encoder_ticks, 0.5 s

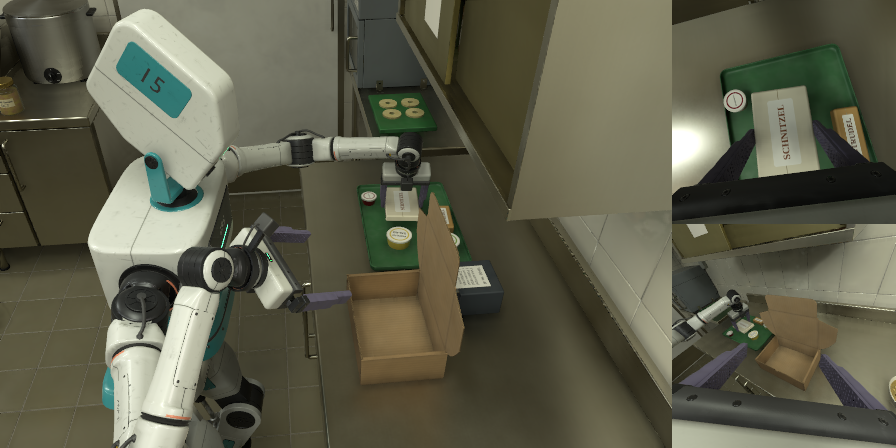R joints 76 76 -21 139 -71 73 47, 356 -155 1234, 60 61 -52, 54 -78 -31, 128. L joints 68 46 -56 66 -133 104 100, 561 491 913, 0 36 -93, 100 1 0, 100. Torso joints 360. Base. Camera 399 -917 1916, -2 79 -61, 100 2 0
2909,2912,1812,3634,1236,2874,2586,128,2826,2566,1414,2794,539,3231,3182,100,360,0,0,2048

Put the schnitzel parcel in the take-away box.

2917,2905,1811,3629,1236,2882,2588,128,2900,2653,1297,3129,696,3287,3239,85,357,0,0,2048
